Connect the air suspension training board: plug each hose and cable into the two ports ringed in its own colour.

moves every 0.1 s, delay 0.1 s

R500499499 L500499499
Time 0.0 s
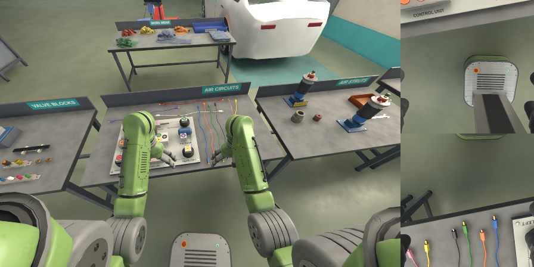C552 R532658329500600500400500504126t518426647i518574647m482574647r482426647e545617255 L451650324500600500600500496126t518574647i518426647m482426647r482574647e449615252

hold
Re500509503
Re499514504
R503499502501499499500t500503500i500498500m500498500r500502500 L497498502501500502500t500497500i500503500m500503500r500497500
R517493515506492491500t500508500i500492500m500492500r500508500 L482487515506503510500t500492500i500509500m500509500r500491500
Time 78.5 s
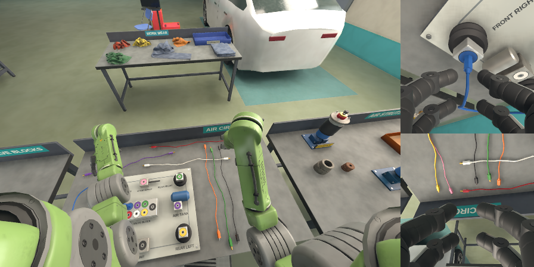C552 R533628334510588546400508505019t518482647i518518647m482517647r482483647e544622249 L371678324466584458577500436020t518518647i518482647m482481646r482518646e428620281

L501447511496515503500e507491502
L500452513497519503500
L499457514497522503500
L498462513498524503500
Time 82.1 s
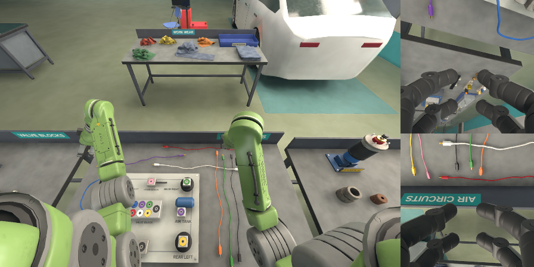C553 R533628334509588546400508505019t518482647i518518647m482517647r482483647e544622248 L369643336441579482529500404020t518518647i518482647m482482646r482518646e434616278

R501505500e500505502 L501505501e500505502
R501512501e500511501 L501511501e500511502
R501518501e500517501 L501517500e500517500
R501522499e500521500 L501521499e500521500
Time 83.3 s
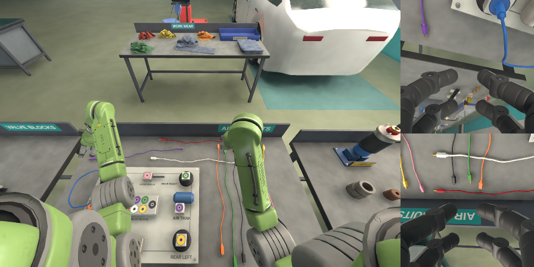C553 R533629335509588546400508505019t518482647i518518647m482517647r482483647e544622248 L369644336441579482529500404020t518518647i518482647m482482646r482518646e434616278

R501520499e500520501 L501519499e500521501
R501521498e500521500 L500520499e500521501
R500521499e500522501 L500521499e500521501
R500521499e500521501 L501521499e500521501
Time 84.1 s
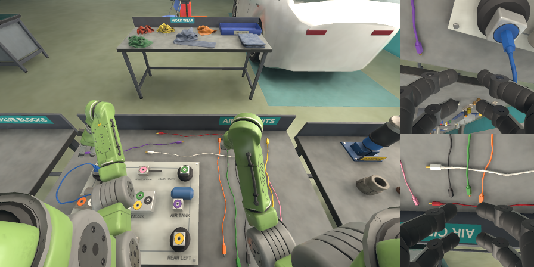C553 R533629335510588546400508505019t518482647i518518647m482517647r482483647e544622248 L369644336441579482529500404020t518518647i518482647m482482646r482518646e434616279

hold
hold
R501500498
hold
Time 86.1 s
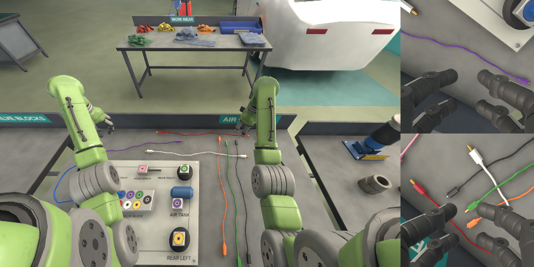C553 R552639362495600508437503423019t518482647i518518647m482517647r482483647e551608285 L389630355492599514413500451020t518518647i518482647m482482646r482518646e427602283

R513506522495479492500 L512490517489531496500
R512507522496479491500 L513490518488531497500e497465530
R512506522497479491500 L514491518488531499500
R512507521497479491500 L515492518488531500500
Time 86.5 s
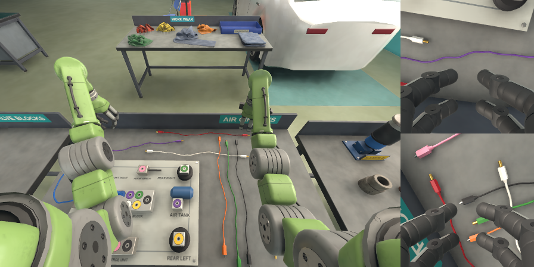C553 R558641371505600499464501407019t518482647i518518647m482517647r482483647e551605298 L394626362500600498400500495020t518518647i518482647m482482646r482518646e424588295

R511506521498478490500 L515492519488531502500
R510506520499478490500 L516493519488531504500
R510505519500479490500 L516493519489531505500
R509504516501480490500 L517495518489531506500
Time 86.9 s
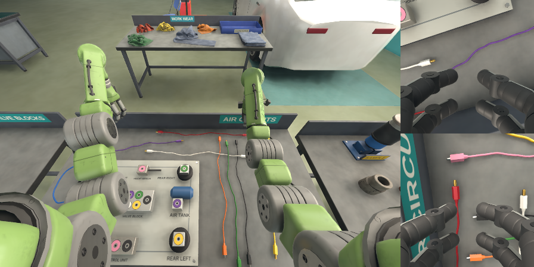C553 R563644380518598499494500400019t518482647i518518647m482517647r482483647e550605306 L400623370492598481408500539020t518518647i518482647m482482646r482518646e427578308

R507503512502482491500 L518496517489531508500
R504502506502488493500e495505500 L520498517490531510500e526504520
R503500502501493496500e497502498 L521499516491531511500e529509514
R502500500501497498500e499499500 L522502514492531512500e530517508
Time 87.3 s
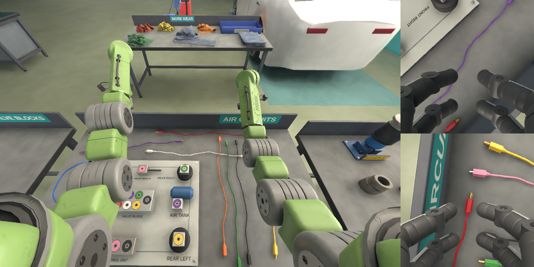C553 R566645385529596505516500401019t518482647i518518647m482517647r482483647e548607308 L407622378470592474435500576020t518518647i518482647m482482646r482518646e436576318

R501499499 L523505512493531513500e531524501
Re500498501 L524511509494530514500e532534493
Re500497501 L524517506495529516500e531545487
L524523501497526517500
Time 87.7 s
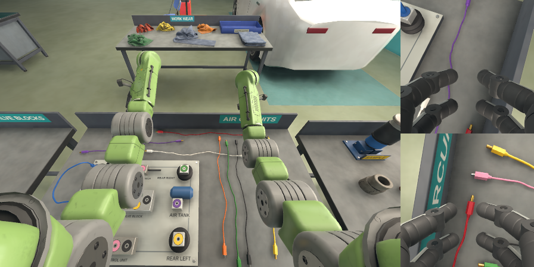C553 R566645386530595506518500402019t518482647i518518647m482517647r482483647e547607308 L415625384444581484473500596020t518518647i518482647m482482646r482518646e448586318

L524530496498524518500
L524535493500522518500
L523538491501521518500
L521539491502519517500
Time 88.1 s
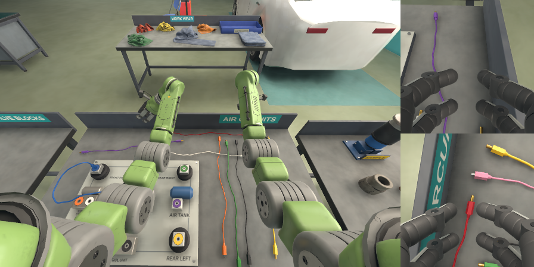C553 R566645386530595506518500402019t518482647i518518647m482517647r482483647e547607308 L425637384423564506507499600020t518518647i518482647m482482646r482518646e459609307

L517537492502516514500
L511529495502510509500
L505520497501505505500
L502510498501502502500
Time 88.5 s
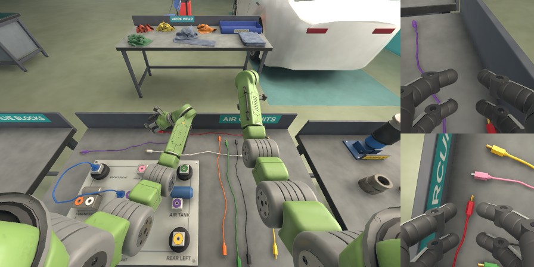C553 R566645386530595506518500402019t518482647i518518647m482517647r482483647e547607308 L431651382416550523526500596020t518518647i518482647m482482646r482518646e463625293

hold
hold
L499498499500500500500
hold
Lr500510500
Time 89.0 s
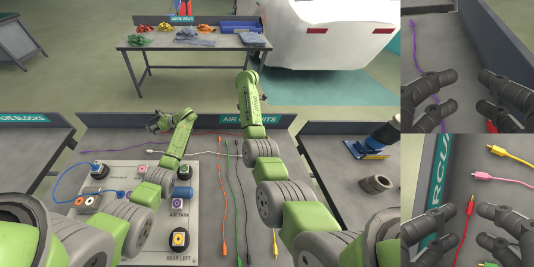C553 R566645386530595506518500402019t518482647i518518647m482517647r482483647e547607308 L431652382416549524528500596020t518518647i518482647m482482646r482518646e463627292

Lr500521501
Lr500525502
Lr500525501
Lr500520499
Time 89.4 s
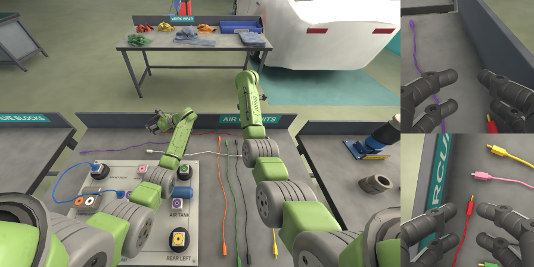C553 R566645386530595506518500402019t518482647i518518647m482517647r482483647e547607308 L431652382416549524528500596020t518518647i518482647m482482646r482538648e463627292

hold
hold
hold
hold
hold
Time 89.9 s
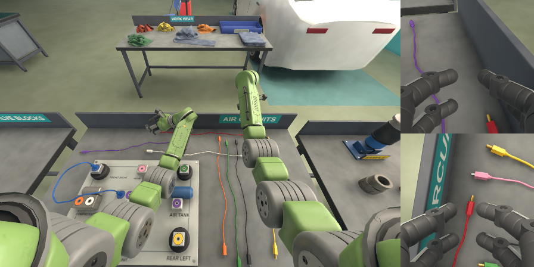C553 R566645386530595506518500402019t518482647i518518647m482517647r482483647e547607308 L431652382416549524528500596020t518518647i518482647m482482646r482554647e463627292

hold
hold
L499499499
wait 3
L500506501497501497500
L501513503494502494500
L501518504492502491500
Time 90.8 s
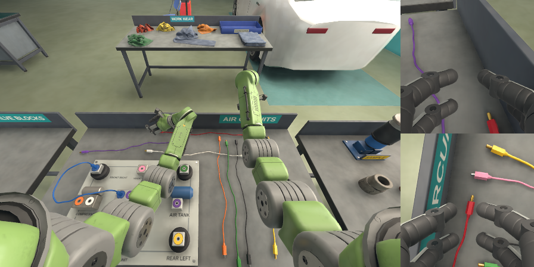C553 R566645386530595506518500402019t518482647i518518647m482517647r482483647e547607308 L431654383417551523528502596020t518518647i518482647m482482646r482554647e463626292

L501520504491502490500
L500519505491501490500
L500517504491501491500
L500513503493501493500
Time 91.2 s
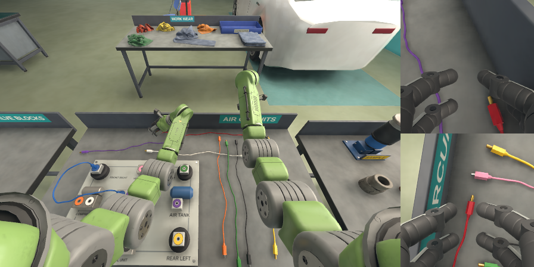C553 R566645386530595506518500402019t518482647i518518647m482517647r482483647e547607308 L432663385425564517531510595020t518518647i518482647m482482646r482554647e462623297

L500510501496501495500
L500511501498500497500
L500515499
L500514499
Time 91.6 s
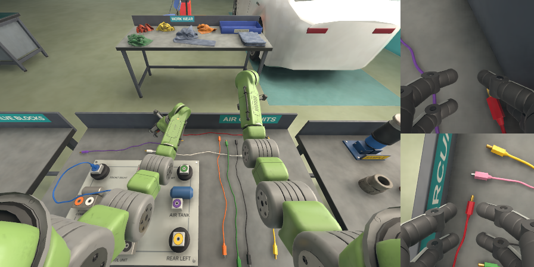C553 R566645386530595506518500402019t518482647i518518647m482517647r482483647e547607308 L432669386430570513532515594020t518518647i518482647m482482646r482554647e461620301

L500510498
L500506495
L499502492
L499500490
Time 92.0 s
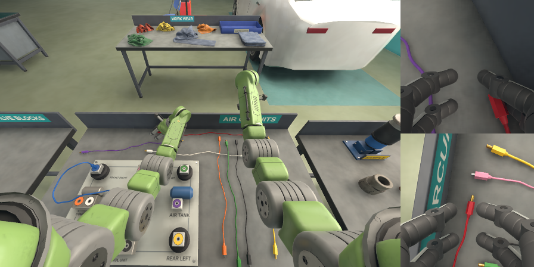C553 R566645386530595506518500402019t518482647i518518647m482517647r482483647e547607308 L432673385430570514532514594020t518518647i518482647m482482646r482554647e461621300

L499499489
L499499490r500499500
L499500490
L500499492
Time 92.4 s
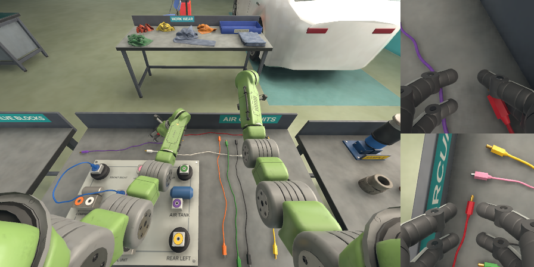C553 R566645386530595506518500402019t518482647i518518647m482517647r482483647e547607308 L431673381430570514533514594020t518518647i518482647m482482646r482555647e460624297

L500499494
L500496496
L500491499
L500485500
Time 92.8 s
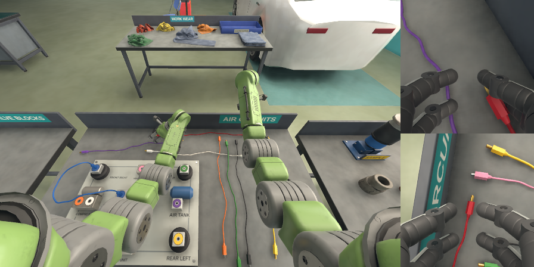C553 R566645386530595506518500402019t518482647i518518647m482517647r482483647e547607308 L432672379430570514532514593020t518518647i518482647m482482646r482554647e460626294

L499483500
L499488499
hold
L500499498
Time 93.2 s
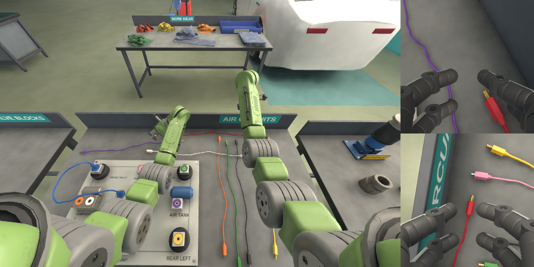C553 R566645386530595506518500402019t518482647i518518647m482517647r482483647e547607308 L431667379430570514533514593020t518518647i518482647m482482646r482554647e460625295

hold
Lr500490500
Lr500475500
Lr500477501
Lr500480501
Lr500482500
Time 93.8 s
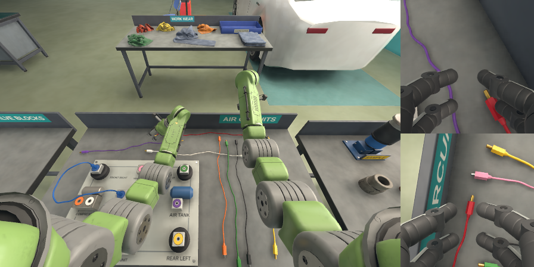C553 R566645386530595506518500402019t518482647i518518647m482517647r482483647e547607308 L432667379430570514532514594020t518518647i518482647m482482646r482536647e460625295

hold
Lr500491499
hold
hold
